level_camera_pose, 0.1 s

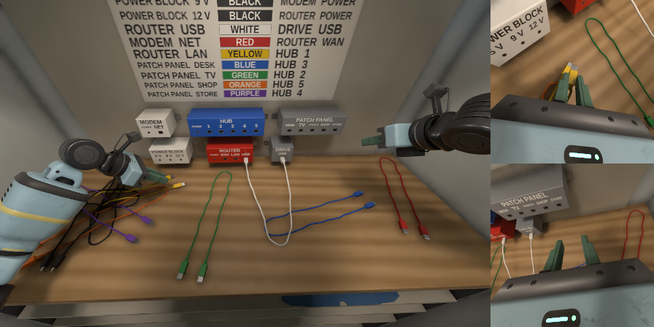R 350 262 403, -7 64 76, 100 1 9, 34. L -268 402 404, 51 77 39, 62 -1 -78, 14. Base. Head 0 40. Camera 485, 0 64 76, 100 0 0
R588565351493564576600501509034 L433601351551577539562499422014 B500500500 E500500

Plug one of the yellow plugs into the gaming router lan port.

L444600342542581542573497432000
